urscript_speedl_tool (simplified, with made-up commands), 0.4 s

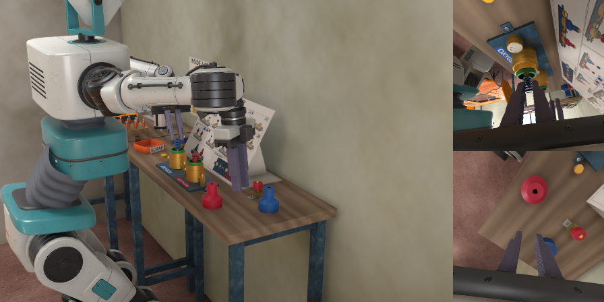R 34 551 1360, 10 99 -6, 52 0 86, 27. L -158 530 1693, 19 63 -75, 97 -1 24, 16. Base. Camera 629, 0 32 95, 100 0 0

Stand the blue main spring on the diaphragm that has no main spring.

right: speedl(in_tool([0.000, 0.000, 0.000, 0.00, 0.00, 0.00]), a=5)
right: rq_move(202)
left: speedl(in_tool([-0.007, 0.000, -0.007, 0.00, 0.00, 0.00]), a=5)
left: rq_move(233)
set_base([0.000, 0.000, 0.000])
